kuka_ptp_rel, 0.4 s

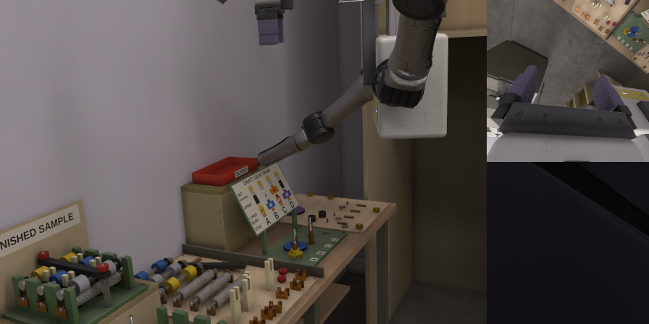R joints 44 33 -54 31 67 -56 -27, 571 -481 28, 10 3 -99, 30 -95 0, 42. L joints 12 125 12 104 130 -103 19, 327 461 729, 0 0 -100, 0 -100 0, 94. Torso joints 498. Base. Camera 173 1678 756, 18 -95 -23, -98 -17 -7

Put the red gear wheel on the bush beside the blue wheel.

R: PTP_REL {A1 0.00, A2 -0.03, A3 0.06, A4 -0.10, A5 0.03, A6 0.01, A7 -0.10}
R: GRIP(1.6)
